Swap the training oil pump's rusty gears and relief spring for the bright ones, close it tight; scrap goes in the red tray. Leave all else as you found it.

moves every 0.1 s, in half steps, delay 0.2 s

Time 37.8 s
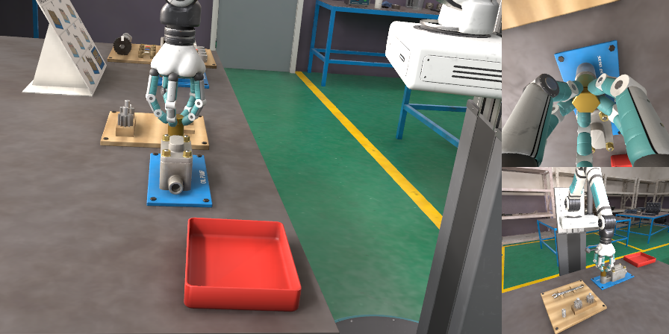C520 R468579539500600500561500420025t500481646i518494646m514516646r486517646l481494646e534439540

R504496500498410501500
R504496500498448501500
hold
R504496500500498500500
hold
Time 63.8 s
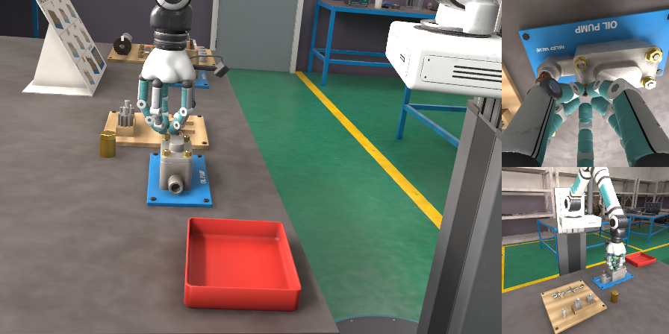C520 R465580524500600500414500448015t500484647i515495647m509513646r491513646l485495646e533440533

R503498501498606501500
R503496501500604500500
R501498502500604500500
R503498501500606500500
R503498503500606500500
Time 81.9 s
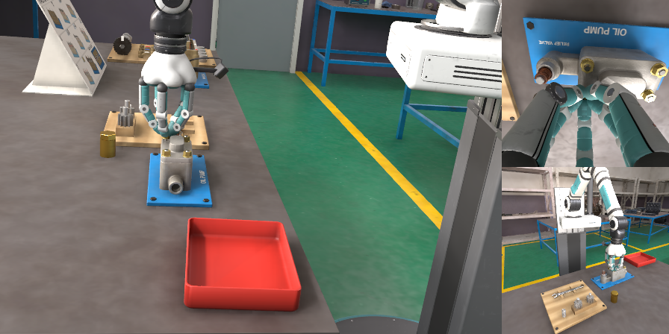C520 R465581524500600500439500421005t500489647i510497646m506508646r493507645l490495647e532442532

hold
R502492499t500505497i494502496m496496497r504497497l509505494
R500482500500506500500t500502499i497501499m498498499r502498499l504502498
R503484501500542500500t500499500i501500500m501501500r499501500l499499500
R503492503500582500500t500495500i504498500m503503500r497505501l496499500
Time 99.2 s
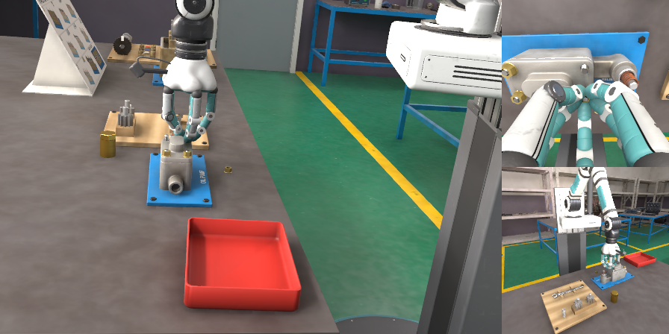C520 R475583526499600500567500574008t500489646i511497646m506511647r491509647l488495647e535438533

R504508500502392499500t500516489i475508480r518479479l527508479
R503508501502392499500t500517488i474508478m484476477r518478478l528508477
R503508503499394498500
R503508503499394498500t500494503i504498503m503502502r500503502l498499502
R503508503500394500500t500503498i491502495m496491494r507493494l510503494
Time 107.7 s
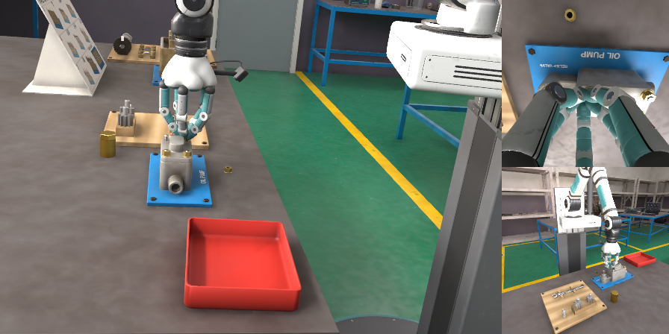C520 R475582525500600499439500420002t500492645i509501646m504507645r492507645l488494647e535438533

R499510503502392499500t500506496i485501491m494490493r509492493l515507491
R499510503501392502500t500507496i484502491m494489493r510491492l515507490
R501510502501392502500t500508496i483502490m493488492r510491492l516507490
R498510501500394500500t500509495i482502489m492487491r511490491l517508488
R498510501500394500500i481503488m492486490r511489490l518508488
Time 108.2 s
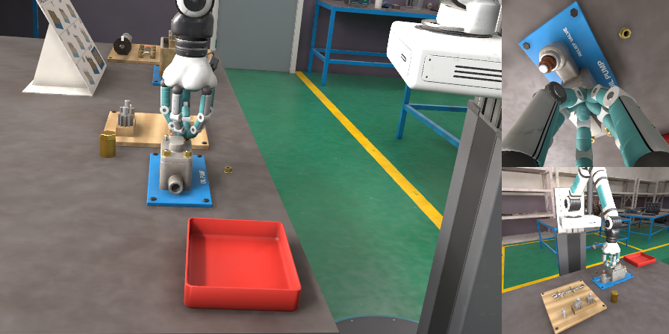C520 R475582525500600500534500406001t500492644i509501646m504507645r492506645l489494647e535438533

R500510500498392501500t500510494i480503487m491485489r512488489l519508487
R500510500498394501500t500511493i479503486m490484488r512487488l520509486
R500510500500424500500i478503485m490483487r513486488l521509485
R501510497500466500500t500512492i477504484m489482486r514486487l522509484
R501510497t500513491i476504482m489481485r515485485l522510483
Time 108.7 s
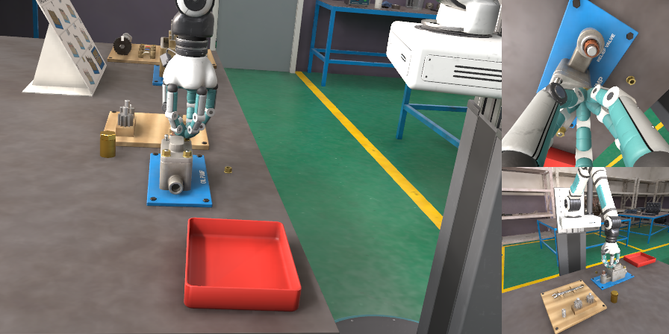C520 R475582526500600500597500476001t500492645i508501646m503507645r492506645l490495646e535438533

Rt500496502i500497501m504502502r500504502l499502501
Rt500495502i503496501
R501500497t500492502i506495500m506505502r499507502l495500500
R501486497500502500500i504496499m505504501l494500500
R501482497500532500500t500494502r499503500l494500500
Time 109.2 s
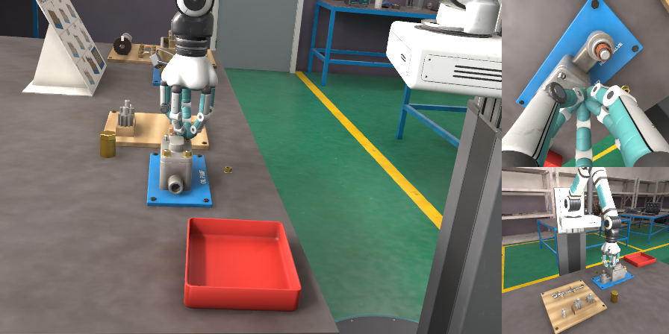C520 R475582526500600500600500491005t500492645i511499648m504509646r491509646l490495646e535438533

R502488499500574500500
R503496503500598500500l499499500
R503498503500604500500m501500500
R503498501500606500500l501500500
R501498502500606500500
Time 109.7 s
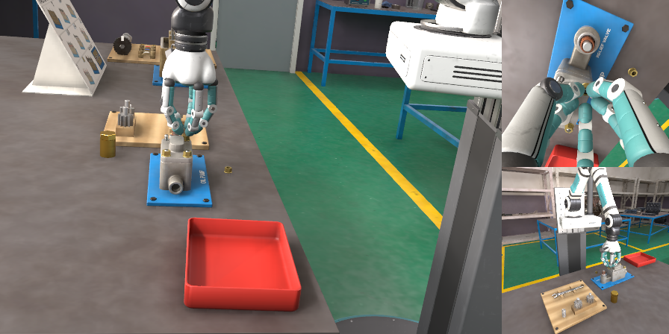C520 R475580525500600500590500456015t500484647i515495647m509513647r491513647l484495646e537436533

R501500502500606500500
R501500502500606500500
R501498502500606500500
R503498501500606500500
R503498501500604500500
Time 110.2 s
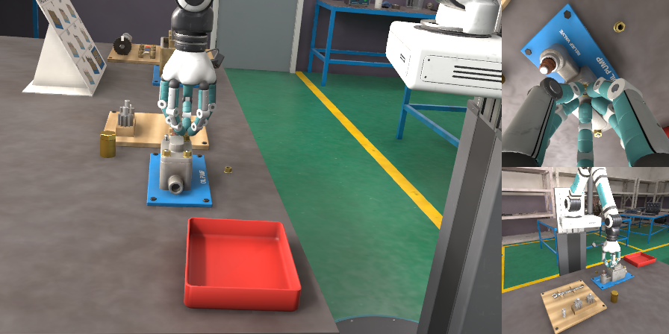C520 R475580525500600500501500400016t500484647i515495647m510513647r490513647l485495646e537436533

R501500502500604500500
R501500502500606500500
R503498503500606500500
R503498503500606500500
R502498504500606500500
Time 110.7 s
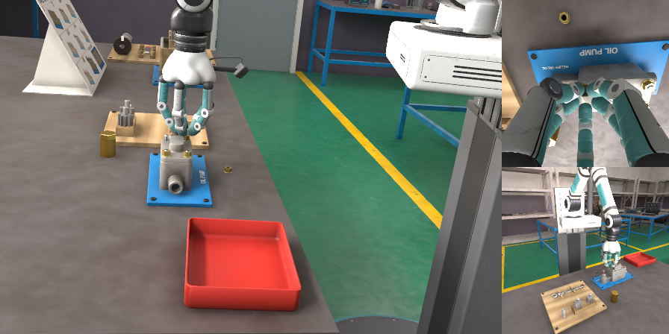C520 R475580525500600500417500444016t500484647i515495647m510513647r490513647l485495646e536436533

R501498502500606500500
R503498501501606502500
R503500501501606502500
R503498501498606501500
R503498501498606501500
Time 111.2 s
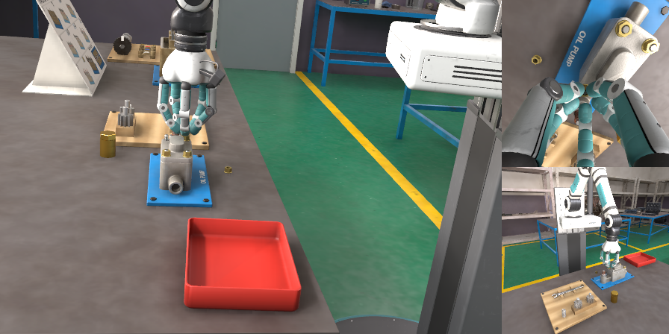C520 R475580526500600500408500540016t500484647i515495647m510513647r490513647l485495646e537436533

R503498503500604500500
R503500501500604500500
R503500501500606500500
R503498501500606500500
R501498502500606500500
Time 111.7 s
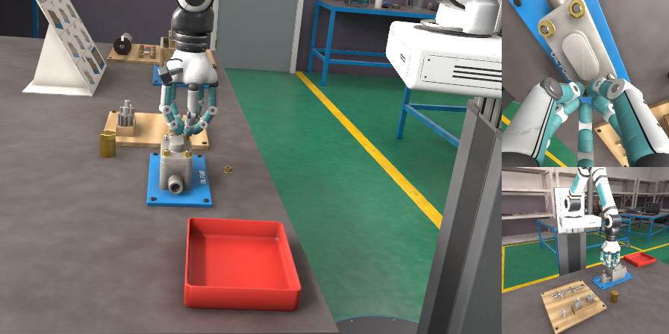C520 R475580526500600500484500599016t500484647i515495647m510513647r490513647l485495646e537436533

R501498502500606500500
R503498501501586502500
R503498501501544502500
hold
hold
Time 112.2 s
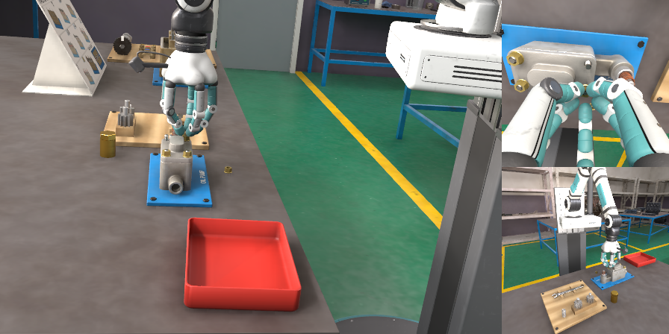C520 R475580526500600500570500571016t500484647i515495647m510513647r490513647l485495646e537436533

R503512501t500502500i499500500m499499500r501499500l501500500
R503522501t500506500i495501500m497496500r503496500l504501500
R503516501500498500500
R503506501500488500500t500499500i495502500m497496500r503495500l505501500
R505504502499452498500i499500499m500499499r501499499l505502500
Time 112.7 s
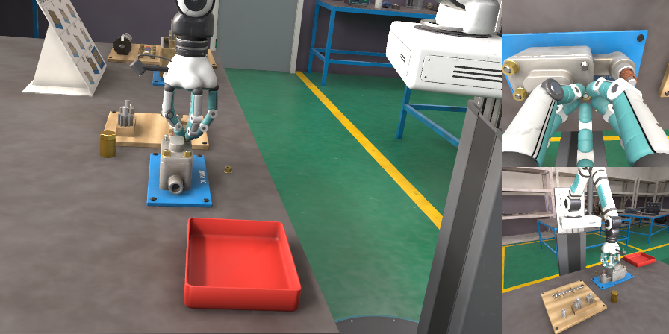C520 R475582526500600500574500567013t500487646i514495647m509512647r491512647l485495647e535438533

R505504502499416498500t500506497i492502496m495493495r506493495l507502496
R504504500500398500500t500514493i481506487m489483487r514483486l519507486
R504504500500392500500t500520488i472509478m483475478r521475476l529511475
R503504503500392500500t500517490i474507481m485477481r520478479l524511481
R502508504500392500500t500511493i480505486m489482486r514484485l517507487
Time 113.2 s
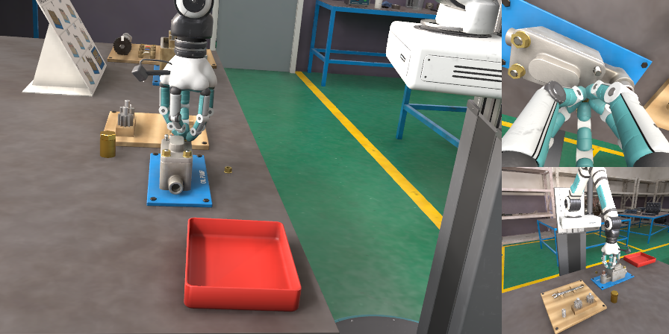C520 R475583525499600500530500595008t500491645i511497646m507511647r491510647l489495647e535438533

R501508502502392499500i479505486r515484485l518507487
R501508502502392499500t500513492i478505485m488481485r515483484l519508486
R501508502500392500500t500513491i477505484m488480484r516482483l521508485
R501510502500394500500t500495503i499498502m504501502r501503501l496500502
R501510502500394500500i497499502
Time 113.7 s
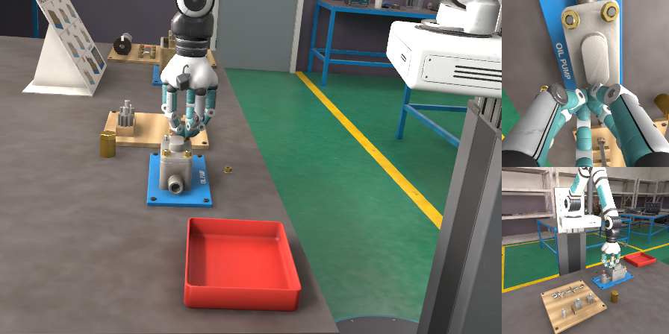C520 R475582525500600500436500576001t500494644i509499645m504509645r492506645l491496645e535438533

R501510502500392500500
R503510503500392500500t500502499i491501495m496492496r506494496l509503496
R503510503500394500500t500504498i490502492m494490494r507492495l511504494
R502510504500394500500i489502491m494490493r507492494l511504493
R501510502500392500500t500505497i488502491m495490493r507492493l511504493
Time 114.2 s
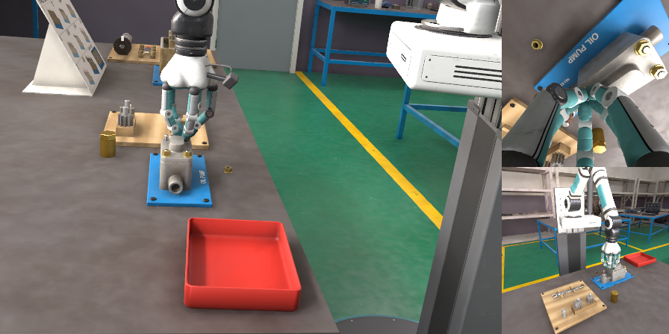C520 R475582525500600500401500488005t500492645i510498648m506511647r493509646l487496647e535437533

R501510502500392500500t500506497i487503492m494490493r508491493l512504493
R501510502500392500500t500507496i486504491m493489493r508491493l513505492
R501510502500392500500i485504490m492489492r509490492l514505491
R501510502500394500500t500508495i483504489m492488491r509489491l515505490
R501510502500394500500t500509495i482505489m491487490r510488491l516506490
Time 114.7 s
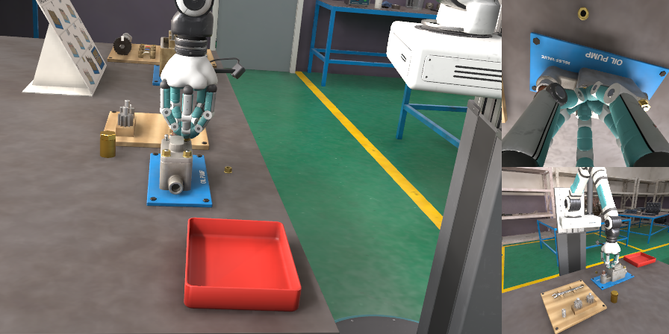C520 R475582525500600500448500415001t500493645i510498646m505508645r494507645l489496646e535438533

R503510501500392500500t500510494i481505488m490486489r510487490l517506489
R503510501498392501500t500511494i480505487m490485488r511486489l518506488
R502510499498392501500t500511493i479506486m489484487r512485488l519507487
R502510499500394500500t500512492i479506484r512484486l520507486
R502510499500394500500t500513492i478506484m488483486r513483486l521507486
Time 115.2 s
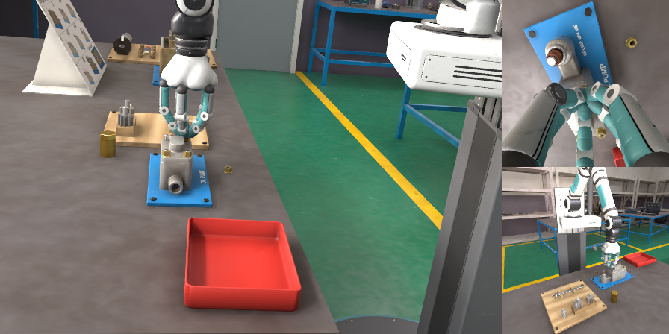C520 R475582526500600500552500414001t500493644i510498646m505508645r494507645l489496645e535437533

R502510499500394500500t500514491i477507482m488482484r514483484l522507484
R503510501500424500500i476507482m487481484r514482484
R503510501500466500500t500515490i475507481m487480483r515481483l523508483
Rt500516489i474507480m486480482r515480481l524508481
Ri473508479m486479481r516479480l525509480
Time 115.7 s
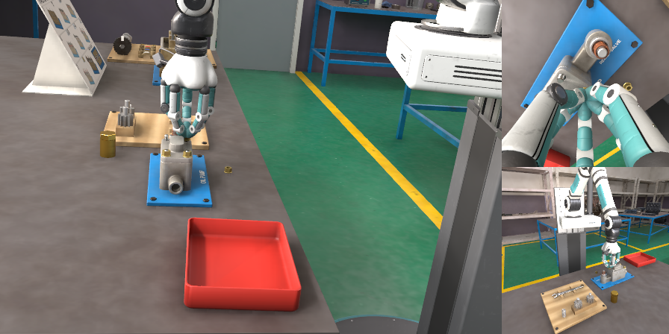C520 R475582526500600500599500487001t500493644i509498646m504508645r494507645l490496645e535437533

Rt500517488i473508478m485478480l526509480
R502500499t500513490i477506482m488482484r514482483l522507483
R502486499t500503497i490502492m495492494r506493493l510503493
R502482499498532501500t500494501i503498499m503503500r499503500l498500500
R503486501498574501500t500491503i506497501m505505502r496507502l495499501
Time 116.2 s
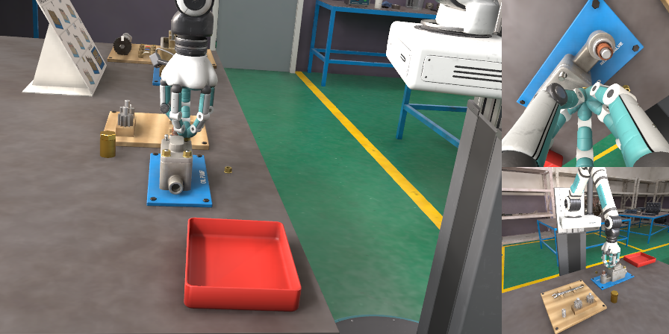C520 R475581526500600500600500491001t500493644i509498646m504508645r494507645l490496645e535437533

R503496503500598500500m504505502
R503498501500606500500t500495502r498504502
R503498501500606500500
R501498502500606500500
R501500502500606500500
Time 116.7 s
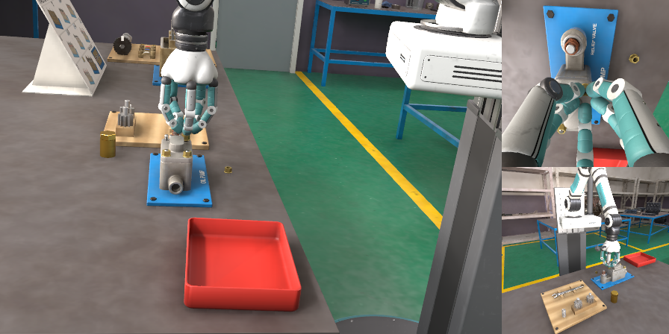C520 R475579525500600500565500424015t500485647i515495647m509513646r490512646l485495646e537436533

R501500502500606500500
R501498502500606500500
R503498501500604500500
R503498501500604500500
R501498502500606500500
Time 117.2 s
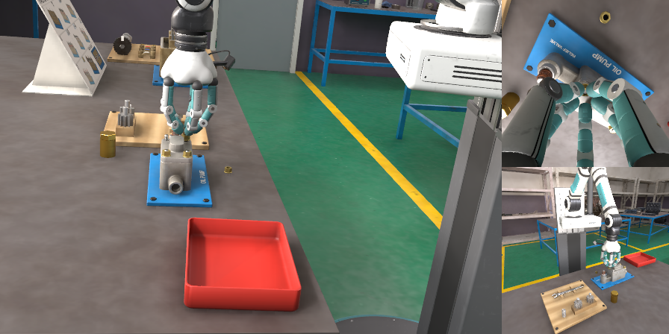C520 R475579525500600500472500404016t500484647i515495647m509513647r490513647l485495646e537436533

R502500504500606500500
R503500503498606501500
R503498501498606501500
R501498502500606500500
R501498502500606500500
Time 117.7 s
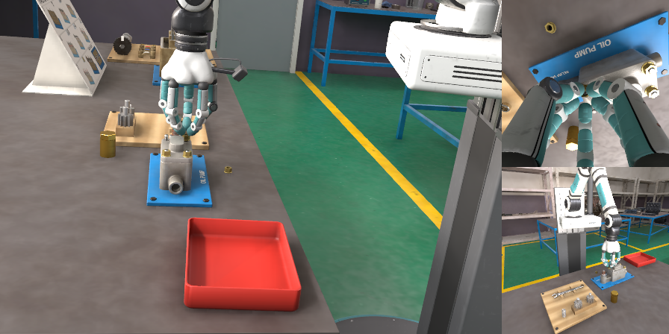C520 R475580526500600500404500471016t500484647i515495647m509513647r490513647l485495646e537436533

R503498501500606500500
R503498503500606500500
R503500503500606500500
R503500501500606500500
R503498501500604500500
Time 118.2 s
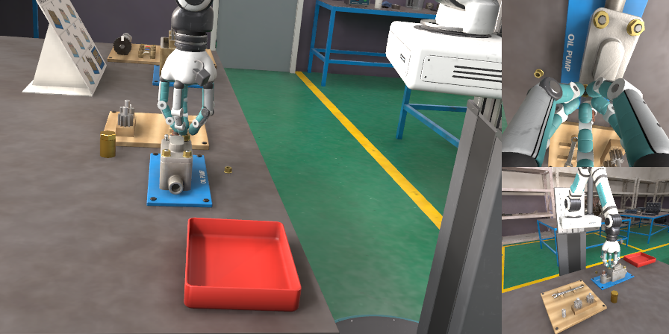C520 R475580526500600500424500565016t500484647i515495647m509513647r490513647l485495646e537436533

R503498501500604500500
R503498501501606502500
R503498501501606502500
R503498501498606501500
R501498502498606501500
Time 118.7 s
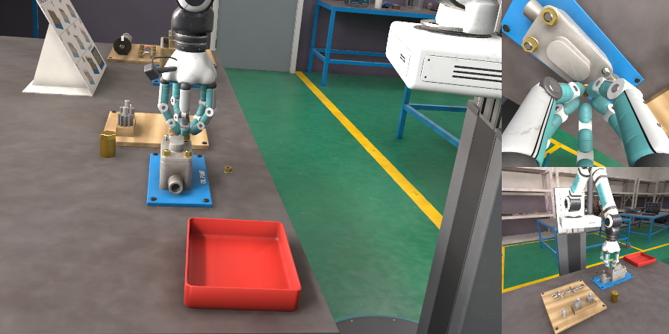C520 R475580526500600500514500599016t500484647i515495647m509513647r490513647l485495646e537436533

R501498502500586500500
R503498501500544500500
hold
hold
R501510502t500502500i499500500m499499500r501499500l501500500
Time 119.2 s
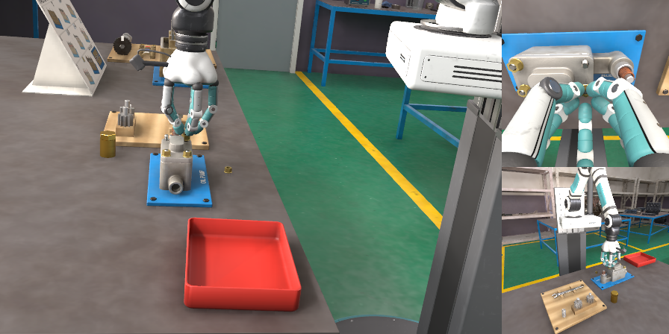C520 R475580525500600500574500567016t500484647i515495647m509513647r490513647l485495646e537436533

R501520502t500505500i495501500m497496500r503496500l504501500
R503514501500498500500t500505500
R503502501500488500500i495502500m497496500r504495500l504502500
R503500501500452500500i498501499m499498499r502498499l501501500
R503502501500414500500t500507495i490503493m493491493r507491493l509503494
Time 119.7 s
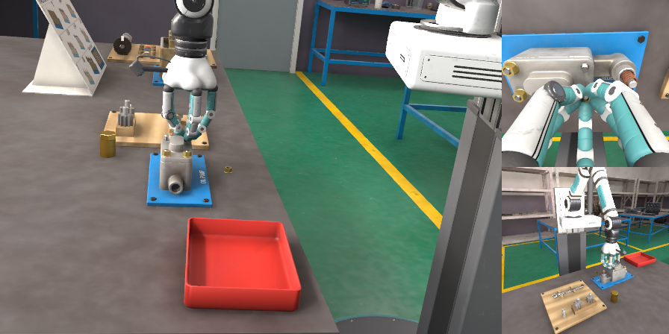C520 R475582526500600500573500568011t500488647i513496647m508511648r492511648l487496647e535438533

R504502500500398500500t500513492i481505487m489483487r513483485l519506487
R505502502500394500500t500515490i478507484m487481484r516479481l523508483
R503502503500392500500t500510494i485504491m491487491r512486489l515505491
R503506501500392500500t500507496i488502493m493491493r508490493l511503493
R503506501500394500500t500496502i503498502m502503502r499503502l496498502
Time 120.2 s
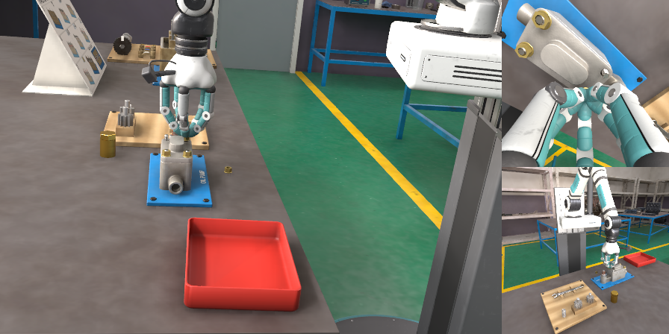C520 R475582526500600500500500600001t500492644i509499645m505507644r494507645l491497644e535437533

R503506501500394500500t500500502i503498502
R503506501500392500500t500502502
R505506502500392500500
R505508502502394499500t500504501
R503508503502394499500t500502499i495499498m497494497r505494497l506501498
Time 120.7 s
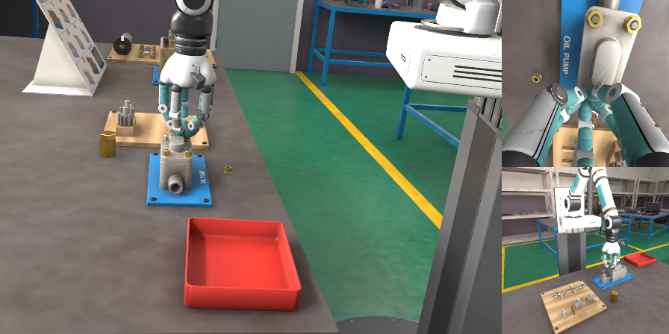C520 R474581525499600500416500554006t500492646i511499646m506511647r492510647l487496646e535437533

R502510504500392500500t500508495i485502492m491486491r510486491l515504492
R502510504500392500500t500514490i477505485m486480484r515480484l523507485
R502508504500392500500t500515489i476506483m487480483r515481483l522507484
R501508502500394500500
R501508502500394500500i478506484m488482485
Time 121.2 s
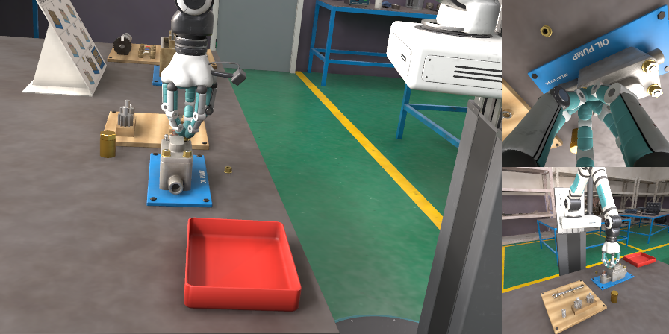C520 R475581525500600500405500468001t500494646i510498646m505508646r494508646l489497646e536437533

R501508502501392502500t500498501i501499501m502502502r499501501l498499502
R501508502501392502500i498500501m500499502l501500502
R501508502500394500500i496501501m498498501l503501501
R501508502500394500500m496495501l506502499
R501508502500392500500i491502501m496495501l502501499
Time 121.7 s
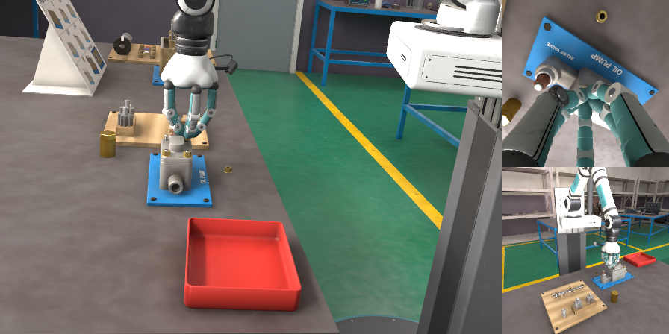C520 R475581525500600500485500401003t500493646i512497648m507509648r494508646l487496648e536437533

R501508502500392500500t500504498i488503494m493490493r505493496l511503494
R500508500500394500500i488504491m493490491r506493495
R500508500498394501500i488505489m493489490l511503494
R500508500498392501500i490504491m494491492r504496497
R500508500500394500500i490504493r504495496
